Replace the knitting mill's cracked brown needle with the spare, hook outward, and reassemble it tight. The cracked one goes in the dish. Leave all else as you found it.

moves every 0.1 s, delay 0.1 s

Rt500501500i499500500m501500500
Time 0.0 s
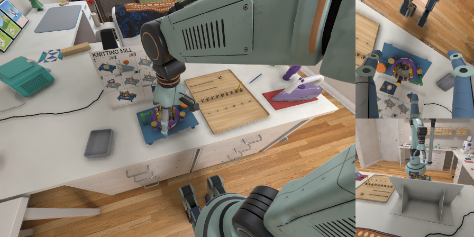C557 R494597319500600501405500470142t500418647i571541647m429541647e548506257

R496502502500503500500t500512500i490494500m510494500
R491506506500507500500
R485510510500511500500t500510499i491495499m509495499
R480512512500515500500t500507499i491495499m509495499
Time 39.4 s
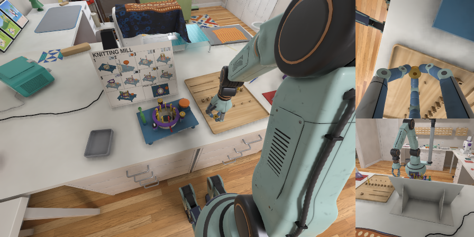C557 R550647350500600500481500598021t500482646i516509647m483510647e546520293

R501518502
R500515500501500500500
R500511499
hold
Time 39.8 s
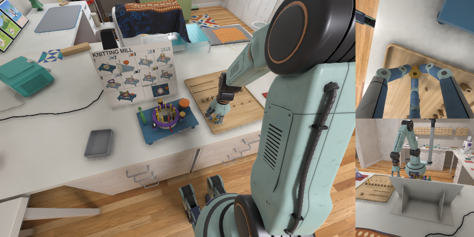C557 R550654350500600500481500598021t500482646i516509647m483510647e546523297

R500501500
R500500500
hold
Rt500508496i489496495m512494494
Rt500503499i496498499m504498499
Rt500499500i501500500m499500500
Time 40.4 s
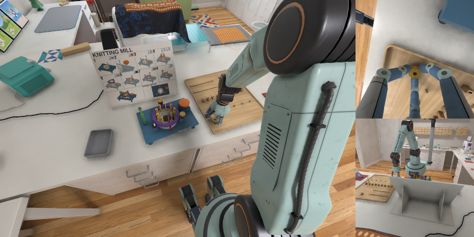C557 R550654350500600500481500598022t500482646i516510647m483510647e546523297

Rt500497500i503501500m498501500
Rt500495500i504502500m496502500
Rt500489500i509505499m492505499
Rt500492500i507504499
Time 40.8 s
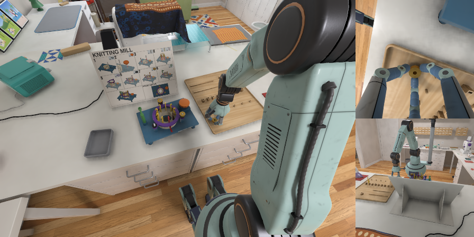C557 R550654350500600500481500598030t500478647i520511647m479512647e546523297

Rm497502500
Ri501501500
hold
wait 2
R499488501500501500500t500512500i491494500m511494499
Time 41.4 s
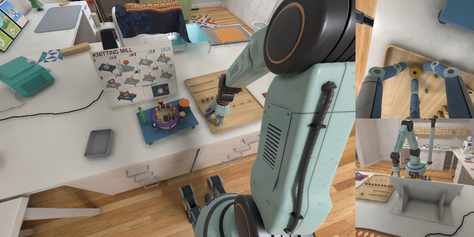C557 R550654350500600500481500598042t500471647i525515646m475514647e546523297

R495474501500505500500i490494500
R483466503500517500500t500512500i490494500m511493500
R470462506499530500500i494496500m504497500
R461461508499538500500t500505500i496498500m504497500
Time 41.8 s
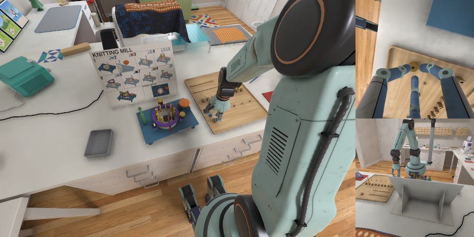C557 R543640352500600500507500600016t500485647i515508647m486508647e544518289

R457463509500542500500t500501500m502499500
R454465510500546500500t500504498i495498497m506497497
R453469510499548500500t500501500i497499500m502499500
R451475510500550500500t500503499i497498499m504498499
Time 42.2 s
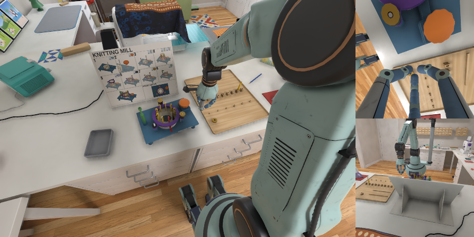C557 R526626355501600500560500580008t500488646i511507645m490506646e540516285

R450481511500551500500t500505498i494496497m506497497
R449488510500551501500t500499501i500500501m499501501
R449495510500551501500
R450498510500550500500t500497501m497502502
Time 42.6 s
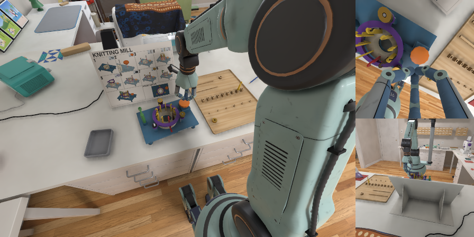C557 R504619360500600500599500516004t500490646i509505645m492505646e533520289

R453500510500548500500
R459501509500542500500
R466501507500535501500
R475501505501526501500
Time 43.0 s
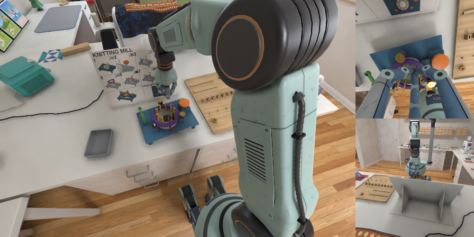C557 R485619364501600499587499452007t500488646i510506647m490506647e525526295

R483501503501518500500
R490501502500511500500
R495500501500506500500
hold
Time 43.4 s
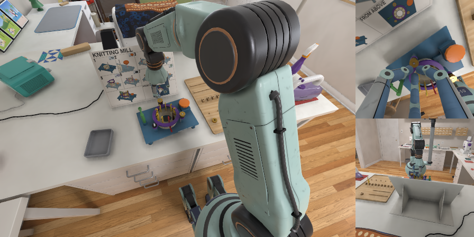C557 R478619365500600500573500432007t500488646i510506647m490506647e522528296

R500500500
hold
hold
R500508500
R501515500
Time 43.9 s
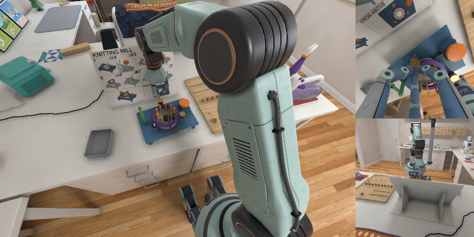C557 R478620365500600500572500431007t500488646i510506647m490506647e521529297

R501517500
R500515500
R500514500
R500512500500496501500
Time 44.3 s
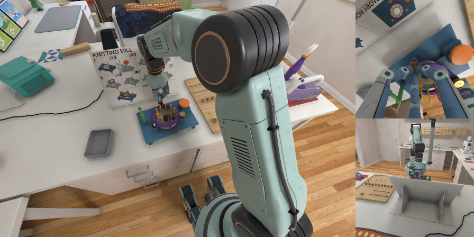C557 R478627365500600500572500431007t500488646i510506647m490506647e521530298

R500507500500475501500
R500505500500453500500i501500500
R500505500500442500500
R500505500500440500500i502499501
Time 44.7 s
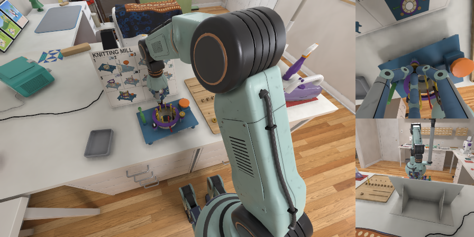C557 R478628365500600500596500471007t500487646i509507646m490504646e520530299

R500504500500439500500t500501500m500503501
R500504500500439500500i502499501
R500504500500440501500
R500504500499441501500m500504502
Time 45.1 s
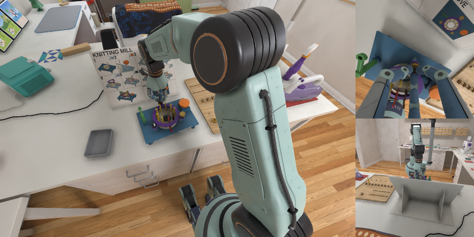C557 R478628365500600501582500557007t500487647i509506646m490504646e521530298

R500504501500440500500t500502500i503499502m499505502
R500504501500440500500
R500504500500440500500m499506502
R500505500500439500500
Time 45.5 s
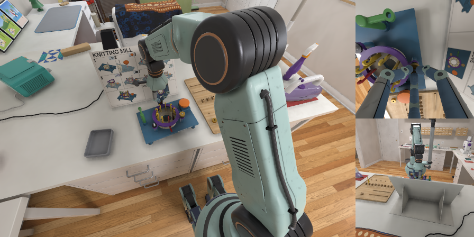C557 R478628365500600500507500600007t500487648i509506646m490504646e521530298

R500505500500439500500t500503499m498505502
R500505501499440500500i503500502
R500505501499440500500t500503498
R500505501500439500500i504500502m497505502
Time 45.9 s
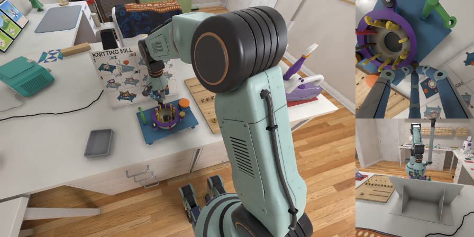C557 R478628365499600500419500559007t500487648i510506646m491506646e521530299

R500505501501440500500
R500505501500441500500
R500505501500439500500m496504502
R500505501500440500500t500503498
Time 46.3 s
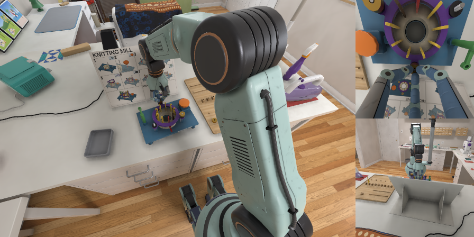C557 R478628365499600500401499485008t500487647i510506647m491507646e521530299

R500505500501440500500t500503498
R500505500501439500500i504499501m495503502
R500505500501439500500t500500501
R500505501500440500500t500498501m495502502
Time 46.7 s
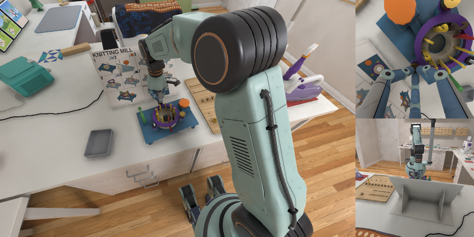C557 R478628365499600500460500408006t500490645i510507646m490507646e521530298

R500505501500439500500t500498501i504498502
R500504501500444500500
R500500501501465500500t500498501i505498502
R500496501500491500500
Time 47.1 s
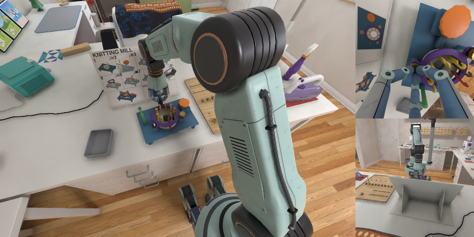C557 R478628365500600500529500404007t500489646i510506646m490507646e521530298

R500496500500522500500m497501502
R500498500500546500500i499501500m501498500
R500499500500557500500i497501499m503497499
R500500500500559499500m503498498
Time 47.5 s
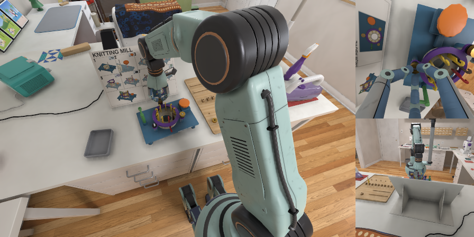C557 R478626365500600500488500401012t500487647i514505648m487508648e521530298

R500500500500559499500t500501500i498500499
R500500500500559500500
R500500500500560500500m501500500
R500500500499560500500i499500500
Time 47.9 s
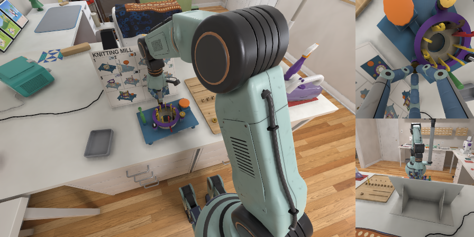C557 R478626365500600500410500457008t500488647i511506647m489506647e521530298

R499500500499559500500
R500500500500560499500
R500500500500560499500
R500500500500559500500
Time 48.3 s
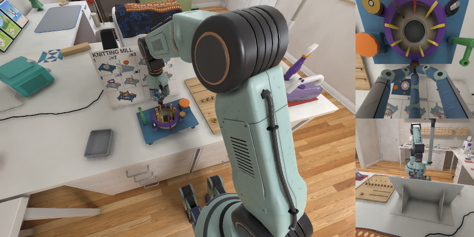C557 R478626365500600500406500534008t500488647i511506647m490506647e521530298

R500500500500559500500
R500500500500560500500
R500500500499560500500
R500500500499559500500
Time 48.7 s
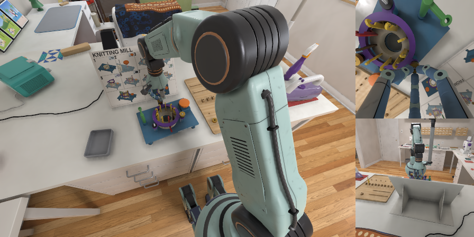C557 R478626365500600500468500595008t500488647i511506647m490506647e521530298

R500500500500559499500
R500500500500560499500
R500500500500559500500
R501500500500560500500
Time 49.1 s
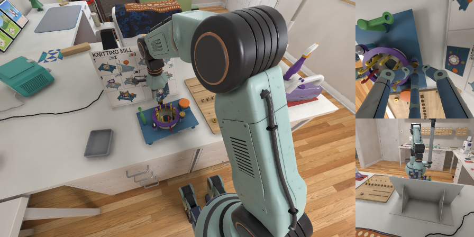C557 R478626365500600500554500584008t500488647i510506647m490506647e521530298

R500500500500559500500
R500500500500560499500
R500500500500559499500
R500500500500559500500
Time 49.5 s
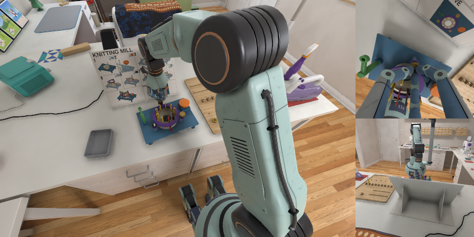C557 R478626365500600500600500500008t500488647i510506647m490506647e521530298

R500500500500560500500
R500501500500555500500
R500505500500534500500
R500508500500512500500
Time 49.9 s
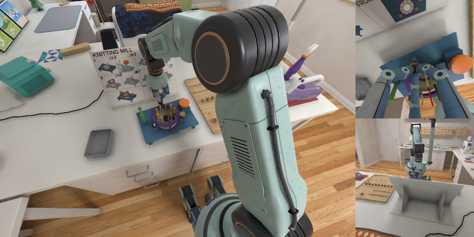C557 R478627365499600500574500432008t500488647i510506647m490506647e521530298

R500506500
hold
R499505500i500501500
hold
R500505500500496500500
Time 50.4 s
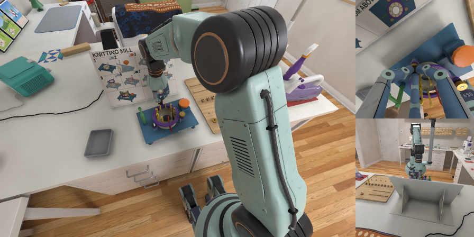C557 R478628365500600500572501431007t500488647i511506646m490506646e521530298

R500505500500475500500
R500505500500452500500
R500505500500442500500i500501501m499501501
R500504500500440500500
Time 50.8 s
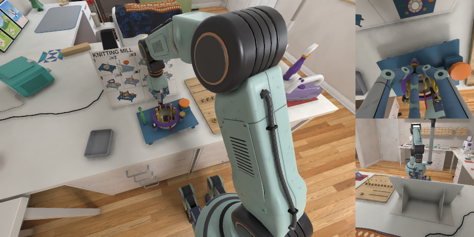C557 R478628365500600500598500481007t500488647i510506646m490505646e521530298

R500504500500439500500
R500505500500439500500i501501501
R500505500500439500500t500501499m500502501
R500505500500439500500
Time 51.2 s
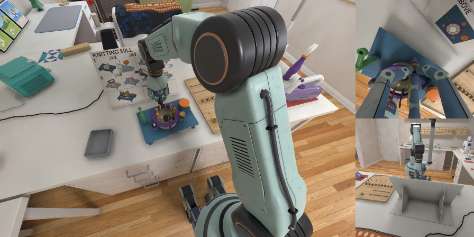C557 R478628365500600501576500565007t500487647i510506646m490505646e521530298

R500505500499440500500m499503501
R500505500499439500500
R500505501499439500500m499504501
R501504501500439500500i502501502m499504502
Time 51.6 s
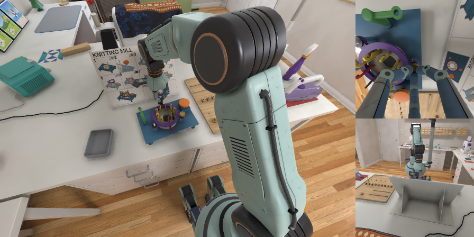C557 R477628365500600500497500600007t500487647i510506646m490505646e520530299

R501504501500439501500t500502499
R501504500500440500500m499504502
R500505501500439500500
R500505501500439500500i502501502m498504502
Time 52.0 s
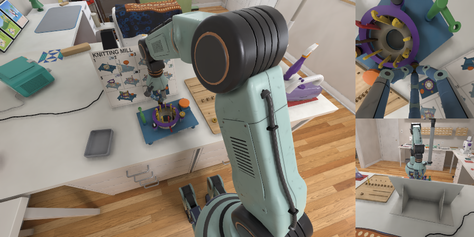C557 R478627365499600500420499560007t500487647i510506646m491505646e521530298

R500505501500439500500t500503499
R500505501500439499500i502501502
R500505501500440499500
R500505500500439500500t500501500m497503502
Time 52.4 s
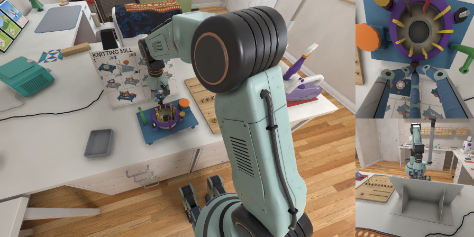C557 R478627365500600500403500475006t500490646i510506647m491507647e521530299

R500505500500439500500t500499500
R500505501500439500500i503501501
R500505501500440500500i503500501m497503501
R500505500501440500500t500499501
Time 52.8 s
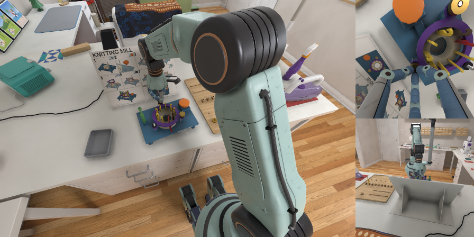C557 R478627365500600500470500405007t500489646i510508647m490507647e521530299

R500505500501439501500i503499501
R500504500500443500500
R500500500500464500500i504498501
R500496500500491500500m497502501
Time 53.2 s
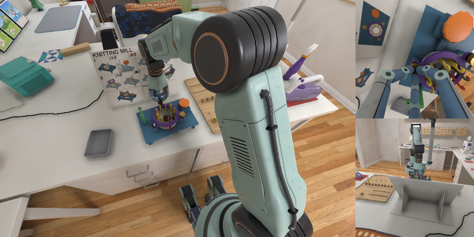C557 R478627365500600500532500405009t500488647i511506647m489507647e521530298

R500496500500521500500i503499501m498501501
R500498500500546500500i499500500m501498500
R500499500500557500500i498501499m502498499
R500500500499560499500i497501499m502498499
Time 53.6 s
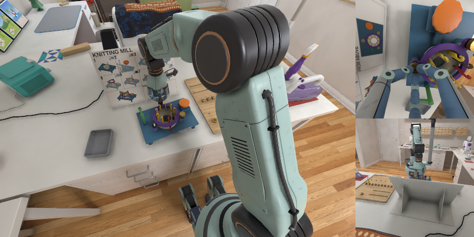C557 R478626365500600500477500403010t500488647i512506647m488507647e521529298

R500500500499560499500
R500500501500559500500i499500500
R500500500500558500500
R500500500500560499500
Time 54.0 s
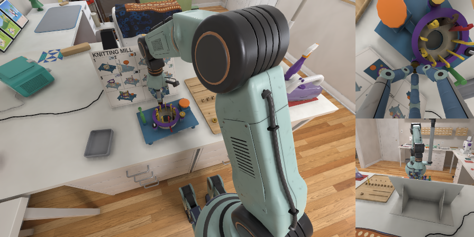C557 R478626365500600500410500457008t500488647i510506647m489506647e521530298

R500500500500560499500
R500500500500559500500
R500500500500559500500
R500500500499560500500
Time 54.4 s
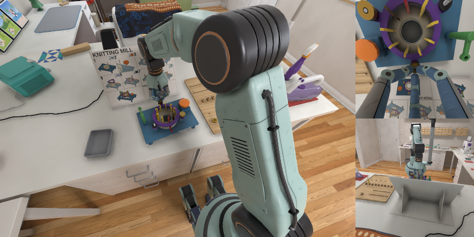C557 R478626365500600500410500544008t500488647i510506647m489506647e521530298

R500500500499560500500
R500500500500560500500
R500500500500559499500
R500500500500559499500
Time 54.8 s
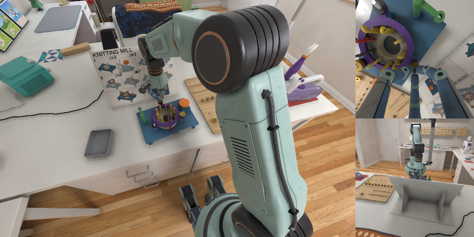C557 R478626365500600500478500598008t500488647i510506647m489506647e521530298

R500501500500560500500
R500500500500559500500
R500500500500559500500
R500500500500559500500
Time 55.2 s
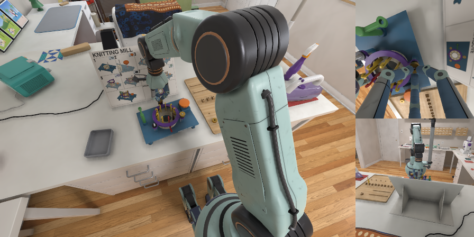C557 R478626365500600500563500578008t500488647i510506647m489506647e521530298

R500500500500560499500
R500500500500559499500
R500500500500559500500
R500500500500559500500
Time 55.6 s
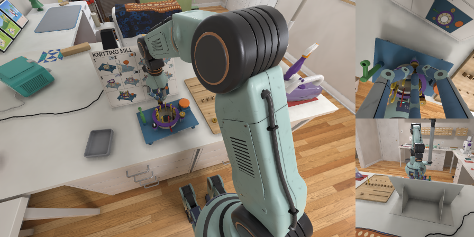C557 R478626365500600500599500488008t500488647i510506647m489506647e521530298

R500500500500560500500
R500501500500556500500
R500505500500535500500
R500508500500512500500
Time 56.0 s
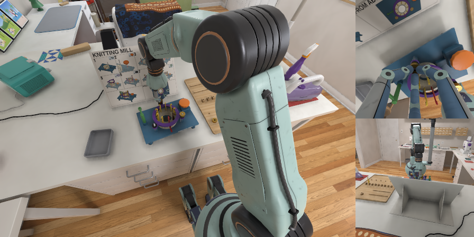C557 R478627365500600500573501432008t500488647i510506647m489506647e521530298

R500506500
R500505500
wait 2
R499505500500475500500
R499505500500450500500
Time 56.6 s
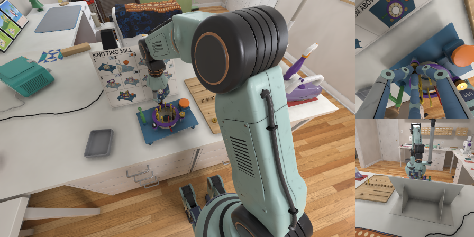C557 R478627365500600500575501434008t500488647i510506646m489506646e521530298

R500505500500440500500i501500501m501501501
R500505501500439500500
R500505501500439500500
R500505501500439500500
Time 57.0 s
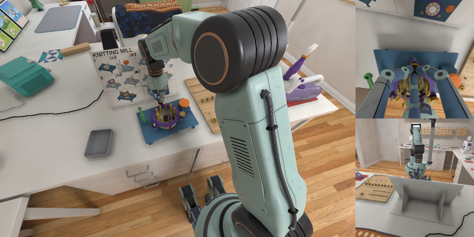C557 R478627365500600500599500515008t500487647i510506646m489505646e521530298

R500505500500439501500t500501499m501502501
R500505500500439501500i502501501m501503501
R500505500500439500500
R499505501500440500500m501504501
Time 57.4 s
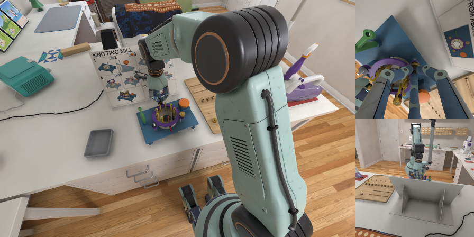C557 R478627365500600501550500587007t500487647i510506646m490504646e521530298

R499505501499439500500t500502499
R500505501499439500500
R500505500500439500500m500505501
R500505500500440500500
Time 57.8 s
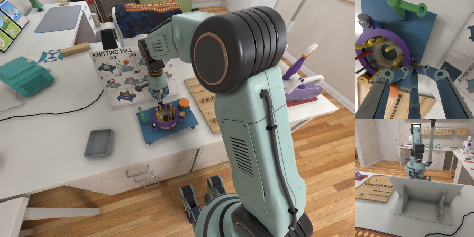C557 R478627365500600500464500593007t500487647i511506646m490504646e521530298

R500505500500439500500t500502499
R500505501499439500500i501500502
R500505501499440500500m499505502
R500505501500440500500
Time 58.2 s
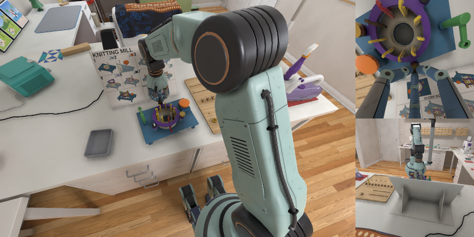C557 R478627365500600500405500530008t500488646i510506646m491506646e521530299

R500505500501439500500
R500505500500439500500
R500505501500440500500t500499500m498502501
R500505501500439500500t500499501i502500501m498502501
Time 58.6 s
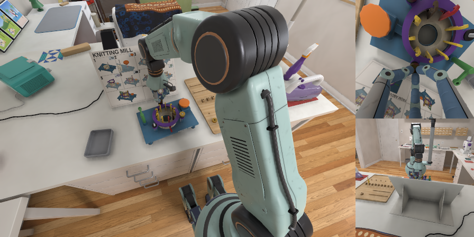C557 R478627365500600500417499444007t500489646i510507647m491507647e521530298

R500505501501438500500
R500505501501439500500i503499501m497502501
R500505500500439500500m497501501
R500504500500444500500i503498501
